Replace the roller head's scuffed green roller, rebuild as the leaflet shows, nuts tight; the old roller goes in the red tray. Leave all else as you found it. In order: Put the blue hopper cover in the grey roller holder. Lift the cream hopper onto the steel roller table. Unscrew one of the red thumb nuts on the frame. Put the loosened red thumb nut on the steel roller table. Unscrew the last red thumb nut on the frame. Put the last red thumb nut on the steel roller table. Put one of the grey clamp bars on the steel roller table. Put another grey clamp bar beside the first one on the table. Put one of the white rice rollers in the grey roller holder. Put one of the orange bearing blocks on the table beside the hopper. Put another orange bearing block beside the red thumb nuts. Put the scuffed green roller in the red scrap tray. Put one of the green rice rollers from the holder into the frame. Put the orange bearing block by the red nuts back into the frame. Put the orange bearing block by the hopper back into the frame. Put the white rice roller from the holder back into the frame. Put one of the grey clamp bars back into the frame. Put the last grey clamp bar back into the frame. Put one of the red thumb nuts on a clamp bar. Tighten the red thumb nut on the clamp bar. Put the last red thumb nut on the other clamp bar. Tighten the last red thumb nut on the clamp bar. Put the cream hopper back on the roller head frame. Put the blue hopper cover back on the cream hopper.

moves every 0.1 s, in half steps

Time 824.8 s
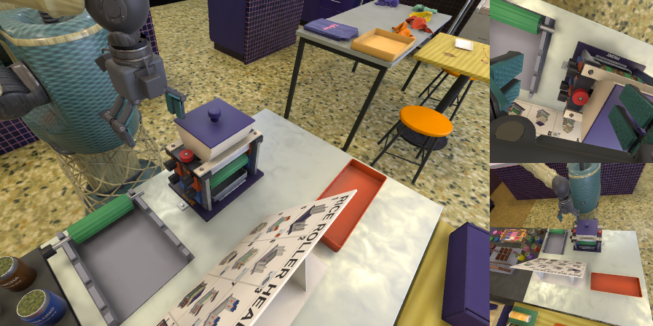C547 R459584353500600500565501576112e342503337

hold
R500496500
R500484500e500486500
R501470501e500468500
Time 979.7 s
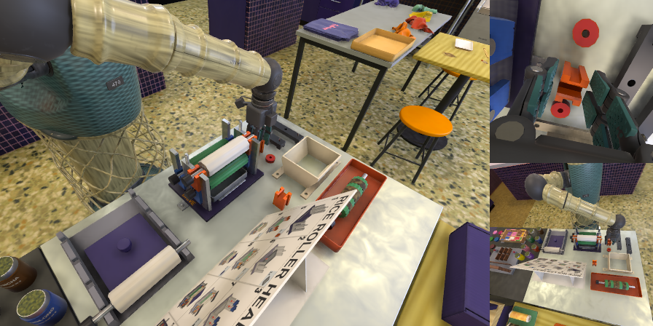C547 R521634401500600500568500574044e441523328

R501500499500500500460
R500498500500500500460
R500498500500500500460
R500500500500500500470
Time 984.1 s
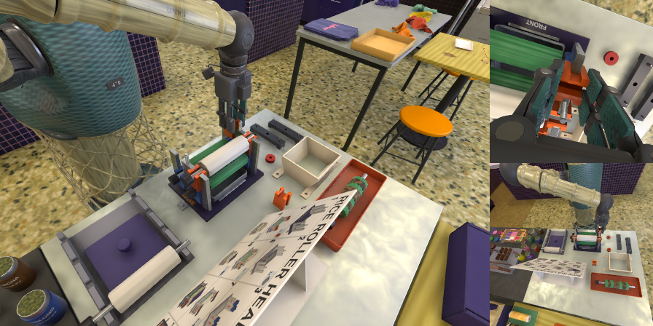C547 R500606390499600500568501574029e416507315

R499534501
R500518500500500497514
R500506500
hold
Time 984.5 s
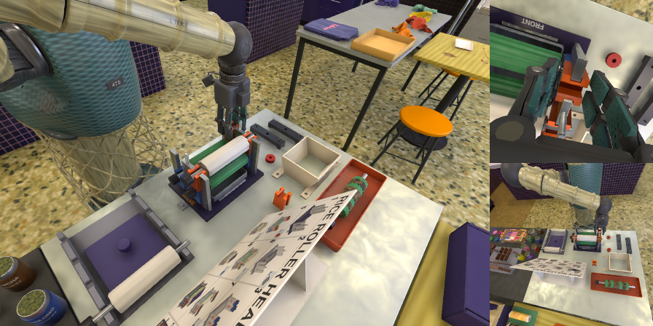C547 R500611390500600500568500574044e417508315

R500500500
hold
hold
hold
R501488501e499502499
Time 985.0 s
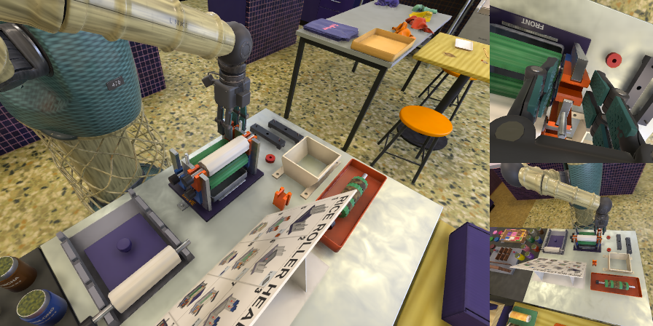C547 R500611390500600500568500574044e417508315

R501474501e494498497
R500462500
R500450500
R509432492e480480502
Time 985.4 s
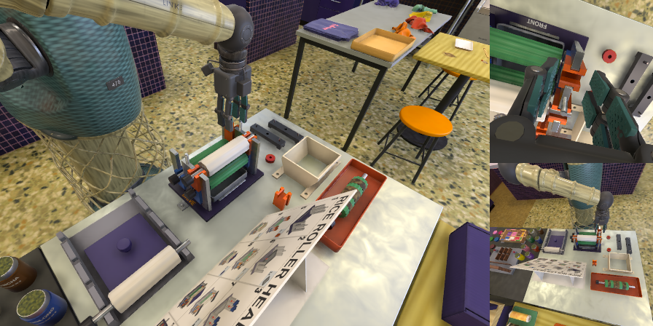C547 R500603390500600500568500574044e414505315

R522424476e480484500
R542448451e492500494
R561484431e507520487
R570514419e519534488
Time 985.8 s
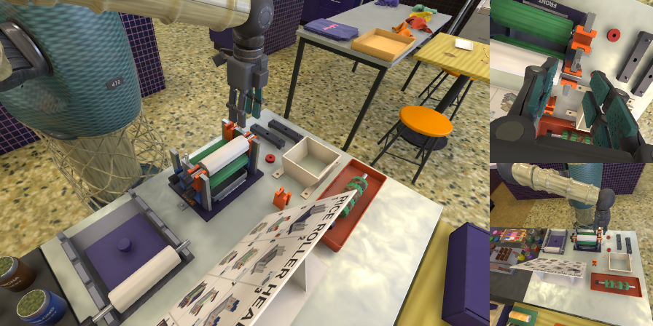C547 R508592381500600500568500574044e413505313

R570526419e523536489
R564536428e527540491
R561548431e531544492
R556564435e533548494
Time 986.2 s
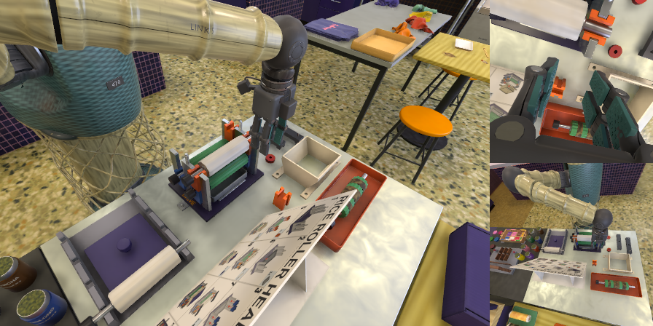C547 R524601363499600500568500574044e418514311

R552572439e534550495
R551576443e535552496
R546576447497500500500e534552498
R536570460e528546498
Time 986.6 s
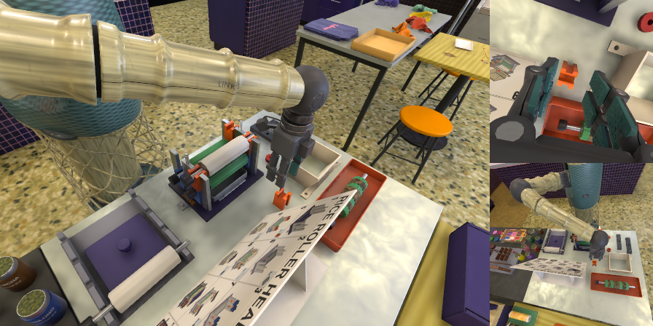C547 R534617351499600500568501574044e425525310

R522558476
R509534489
R503512497
hold
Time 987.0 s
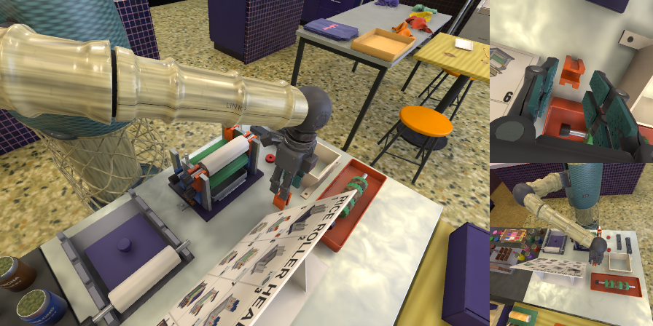C547 R536623348499600499568501574044e428530310

hold
R500532503501500499500
R500560503e509530495
R501556501e510530496
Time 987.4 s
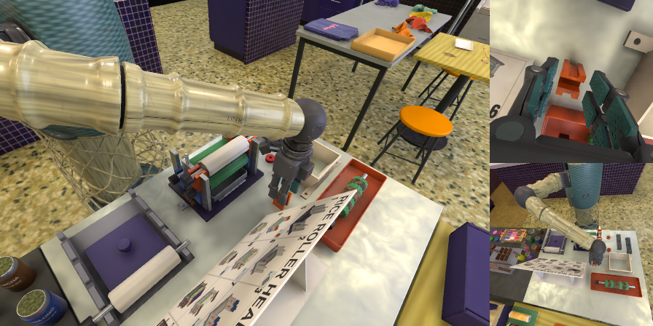C547 R536630349500600500568500574044e429533309

R501530499e506516497
R499510501
hold
hold
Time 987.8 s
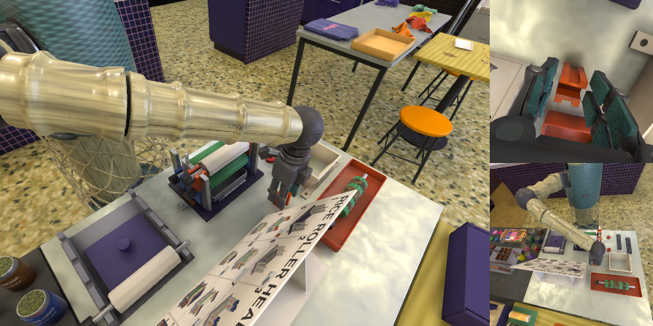C547 R536634349500600500568500574044e430535309

R501500499500502500460
R500498500500502500460
R500498503500500500460
R500500500500500500468
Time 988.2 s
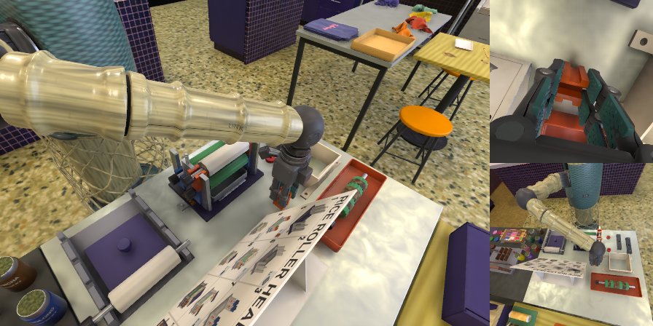C547 R536634349500600500568500573029e430535309

R500500500
hold
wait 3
R500492500
R499480501
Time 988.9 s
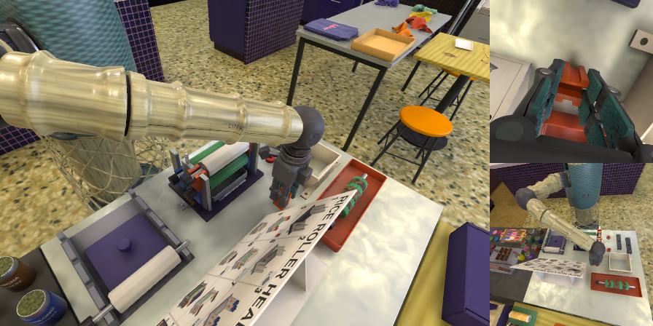C547 R536633348500600500568500573029e430535309

R486454503
R469432505e465462489
R453418506e451454483
R443418507e444452482
